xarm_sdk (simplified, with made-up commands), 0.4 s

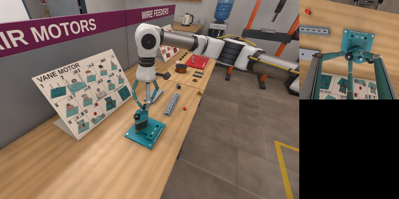R 636 -216 967, 0 0 -100, 44 90 0, 27, tips 0 -22 199, 16 10 198, -13 13 199. Base. Camera 442 228 1377, 29 -74 -61, -92 -40 4
arm.set_servo_cartesian([636.4, -215.8, 966.7, 180.0, -0.2, 154.0])
arm.set_gripper_position(130)
arm.move_thumb(0.0, -21.7, 198.7)
arm.move_index(16.1, 10.1, 198.4)
arm.move_middle(-13.4, 13.2, 198.7)
base.move(0.0, 0.0, 0.0)

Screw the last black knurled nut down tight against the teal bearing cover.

arm.set_servo_cartesian([636.2, -216.2, 978.4, 180.0, -0.2, 153.9])
arm.set_gripper_position(140)
arm.move_thumb(0.0, -22.0, 198.8)
arm.move_index(16.8, 10.8, 198.6)
arm.move_middle(-15.0, 12.6, 198.9)
base.move(0.0, -0.1, 0.0)
